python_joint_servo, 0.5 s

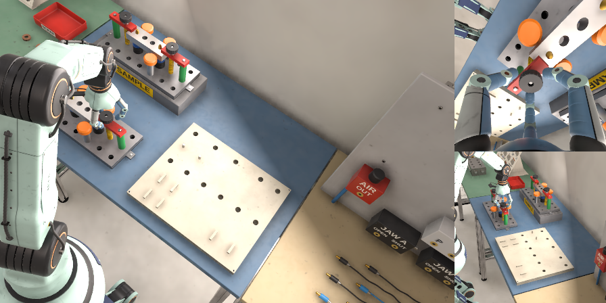R joints -26 13 114 -5 46 15, 374 184 125, 0 0 -100, 97 25 0, 48, tips 0 -32 147, 28 16 147, -28 16 147. Torso joints 280. Base. Camera -61 -377 1149, 48 18 -86, 57 -81 16
arm.servo_j([-0.454, 0.234, 1.993, -0.084, 0.797, 0.260])
arm.gripper.move(0.048)
arm.move_thumb(0.000, -0.032, 0.147)
arm.move_index(0.028, 0.016, 0.147)
arm.move_middle(-0.028, 0.016, 0.147)
torso.move(0.280)
base.move(0.000, 0.000, 0.000)

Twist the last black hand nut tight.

arm.servo_j([-0.453, 0.233, 1.995, -0.082, 0.794, -0.849])
